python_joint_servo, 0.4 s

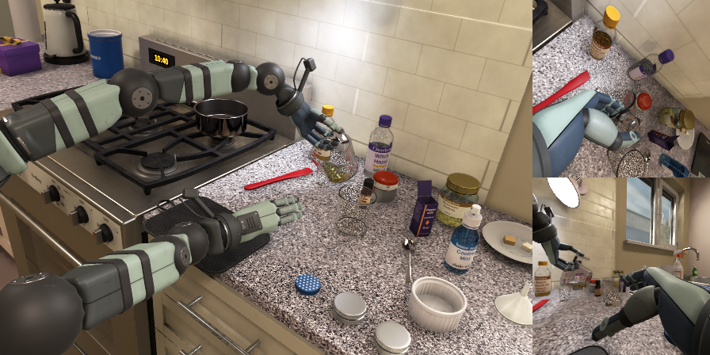R joints 94 -23 63 57 -3 38 -15, 568 340 92, 30 85 -44, 87 -5 49, 81, tips 13 -10 103, 18 89 104, 3 90 105, -11 90 102. L joints 118 38 -13 28 -27 -41 120, 696 561 162, 88 -38 -28, -2 -62 79, 33, tips 13 -14 105, 18 -60 105, 3 -58 105, -10 -59 102. Torso joints 680. Camera 572 -395 581, -3 87 -49, 100 7 7
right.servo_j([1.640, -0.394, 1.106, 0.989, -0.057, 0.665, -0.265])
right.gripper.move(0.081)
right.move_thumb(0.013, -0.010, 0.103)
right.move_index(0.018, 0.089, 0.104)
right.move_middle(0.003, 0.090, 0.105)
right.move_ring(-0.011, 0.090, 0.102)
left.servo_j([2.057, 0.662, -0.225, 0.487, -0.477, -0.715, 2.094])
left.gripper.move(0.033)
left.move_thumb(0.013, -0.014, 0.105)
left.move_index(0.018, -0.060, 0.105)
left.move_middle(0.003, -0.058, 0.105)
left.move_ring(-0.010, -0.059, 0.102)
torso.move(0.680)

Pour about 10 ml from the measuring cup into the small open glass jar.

right.servo_j([1.641, -0.394, 1.106, 0.991, -0.057, 0.666, -0.265])
left.servo_j([2.052, 0.676, -0.196, 0.476, -0.474, -0.728, 2.101])
left.gripper.move(0.017)
left.move_thumb(0.014, -0.048, 0.094)
left.move_index(0.017, -0.039, 0.099)
left.move_middle(0.004, -0.047, 0.101)
left.move_ring(-0.010, -0.054, 0.101)
